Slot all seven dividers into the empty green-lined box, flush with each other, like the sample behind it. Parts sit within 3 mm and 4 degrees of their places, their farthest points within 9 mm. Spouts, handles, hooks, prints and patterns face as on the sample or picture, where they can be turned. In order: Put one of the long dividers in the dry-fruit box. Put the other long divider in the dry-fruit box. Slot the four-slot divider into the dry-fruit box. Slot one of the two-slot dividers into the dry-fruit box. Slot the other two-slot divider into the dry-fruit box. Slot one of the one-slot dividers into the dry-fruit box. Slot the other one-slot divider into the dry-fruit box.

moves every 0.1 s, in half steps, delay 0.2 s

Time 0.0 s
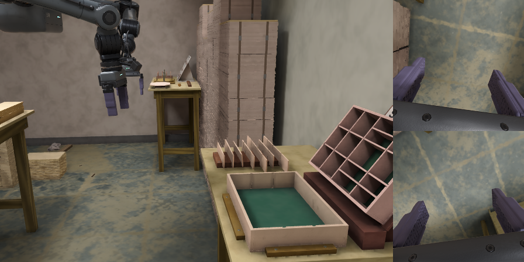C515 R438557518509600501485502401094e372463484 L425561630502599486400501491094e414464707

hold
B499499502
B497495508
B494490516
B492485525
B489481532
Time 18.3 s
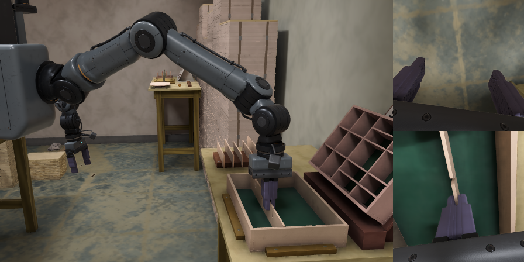C515 R546601438501600493400500492003e475498465 L371639604514599497478501403094e294543618

hold
hold
hold
R498500499
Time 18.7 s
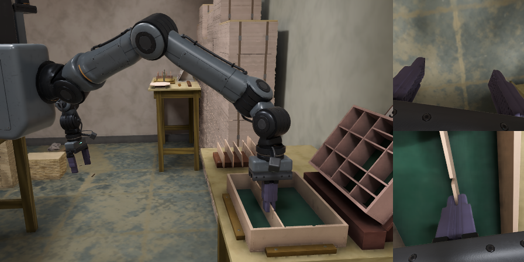C515 R546603437501600493400500492003e476498465 L371639604514599497478501403094e294543618

hold
R500500500
hold
R500500500500500500513
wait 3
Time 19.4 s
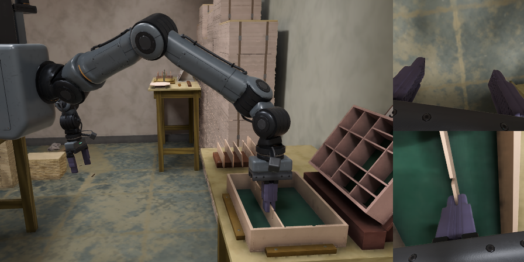C515 R546603437501600493400500492003e476498465 L371639604514599497478501403094e294543618

R500496500
R500480500
R500458504500498500500
R504430517500488500500
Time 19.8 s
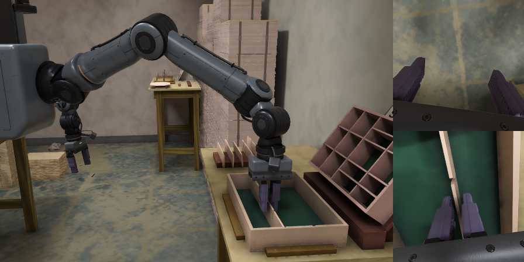C515 R546602437501600493400500492016e475497465 L370639604514599497478501403094e294543618

R505420536497472501500
R507444568496450500500
R509476594494430498500
R510494603493422497500
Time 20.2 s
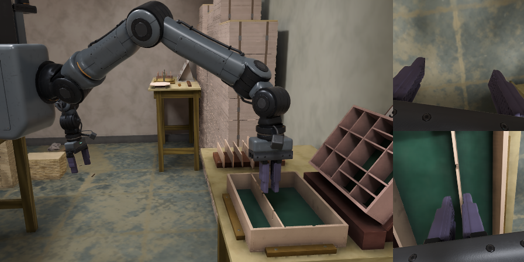C515 R546589441502600492402500481016e473489469 L371639604514599497478501403094e294543618

R512498604493422495500
R514500605496422494500
R512500604498422495500
R511500606498422495500
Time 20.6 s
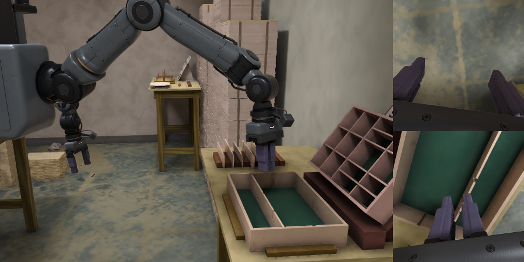C515 R549585463509599490427500431016e471480479 L370639604514599498478501403094e294543618

R511500608499422493500 L500500500
R511500608499422491500
R511498606501422492500
R511498608501422492500e505498536
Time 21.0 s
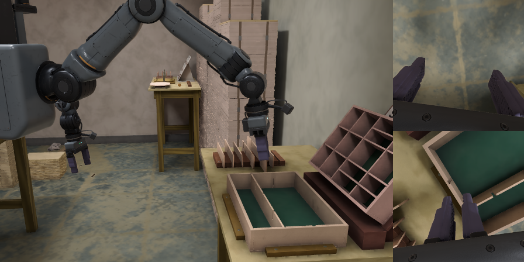C515 R552586490520598497487500401016e470475490 L371639604514599498478501403094e294543618

R510500610503422493500e508502538
R510500610505422493500
R508500609505422493500
R506498608505422493500
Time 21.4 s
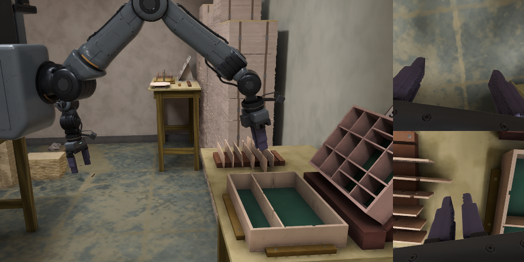C515 R554585511523597510539500408016e471475496 L371639604514599497478501403094e294543618

R506498608506422496500
R506500608508422497500
R505502605508422497500
R502508598507428499500
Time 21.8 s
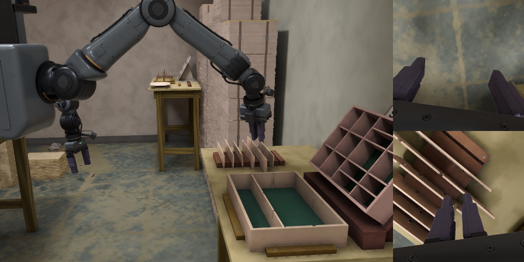C515 R555585536516595525585500447016e475479503 L371639604514599498478501403094e294543618

R501516582507438499500
R501526552504460500500
R501528524503482499500
R500518506
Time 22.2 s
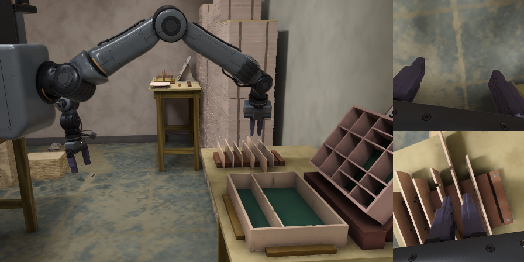C515 R556587557500594535600500499016e482490511 L371639604514599498478501403094e294543618

R500506500502500501500
hold
hold
R499512502
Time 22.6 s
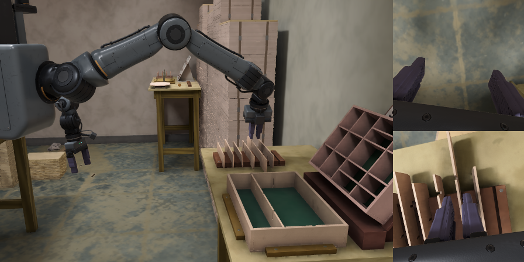C515 R556591560497593536600500507016e485495512 L371639604514599497478501403094e294543618

R499528502
R500536500
R500536500
R500532500
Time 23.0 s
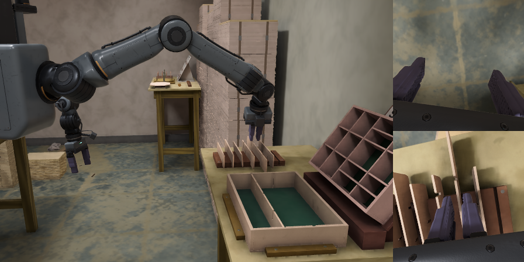C515 R556595560497593536600500507016e486498513 L371639604514599498478501403094e294543618

R500524500500500500484
R500514500
hold
hold
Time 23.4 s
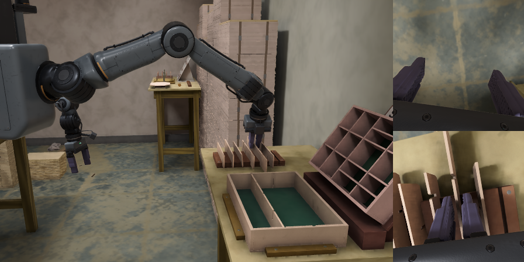C515 R556601560497593536600500507016e487500513 L371639604514599498478501403094e294543618

R500496500
R500478500
R501456498500502500500
R500428489500510500500
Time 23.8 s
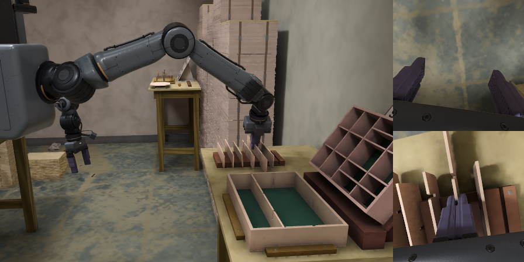C515 R556601560497593536600500507003e487501513 L371639604514599497478501403094e294543618

R499412471500522500500
R494434439500544500500
R492470408499568502500
R489494392499578502500e459442458
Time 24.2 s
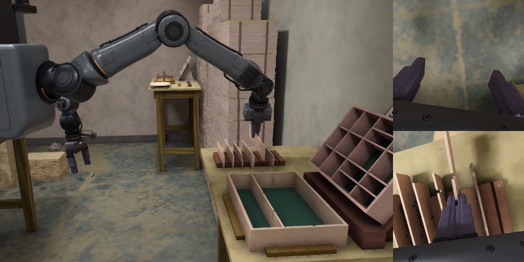C515 R556587557501593537600500498003e482490510 L371639604514599497478501403094e294543618

R489500392498578499500e460450465
R489500392498580499500e463460464
R489500392499580502500e467468465
R488500390499578502500
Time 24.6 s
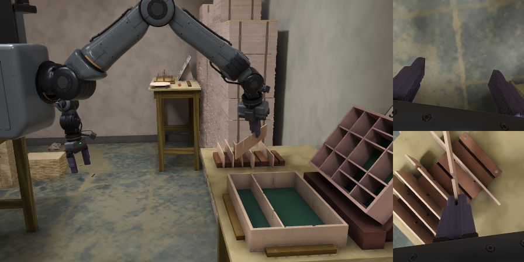C515 R554583535520593531584500445003e473477500 L370639604514599497478501403094e294543618

R488500390498578499500
R488500390500580500500
R492500391500580500500
R498500392499578502500
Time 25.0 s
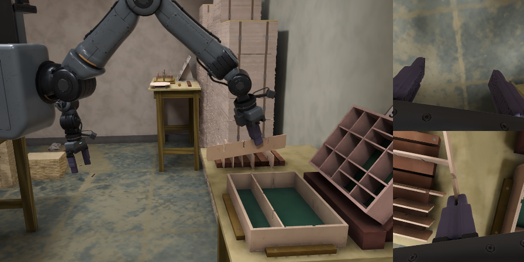C515 R551583508535593511530500404003e465470490 L371639604514599497478501403094e294543618

R505498392499578502500
R511498392500580500500e514514497
R515500392498580499500e522524498
R524500393497580501500e533536494
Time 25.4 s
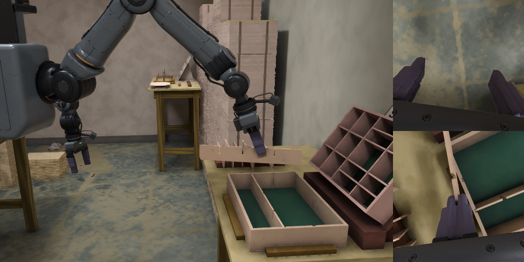C515 R551583483534593490469501405003e466471487 L371639604514599497478501403094e294543618

R527500395500578500500e540546492
R531500396500578500500
R530502398498578499500
R529508406498574499500
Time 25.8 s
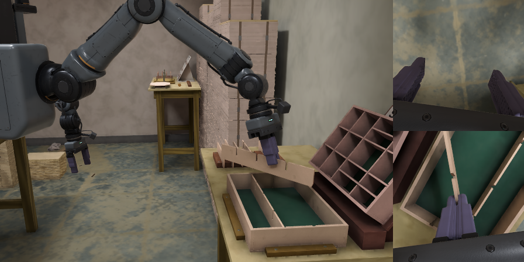C515 R555583463524593473425500434003e472478486 L371639604514599498478501403094e294543618

R525518422500562500500
R516528448500540500500
R507530477498518499500
R502518494
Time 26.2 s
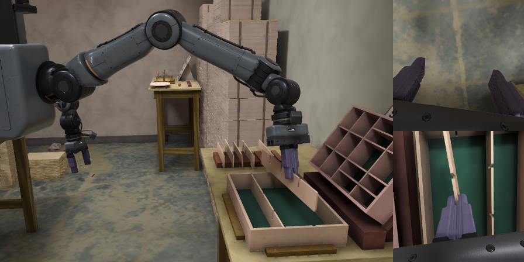C515 R561585442505594465401500484003e483496485 L371639604514599497478501403094e294543618

R503506499
hold
hold
hold
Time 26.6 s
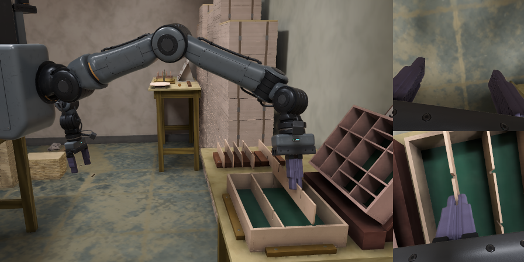C515 R562590439503593464400500492003e486502485 L370639604514599498478501403094e294543618

hold
R500502500
R500506500
R500510500
R500510500
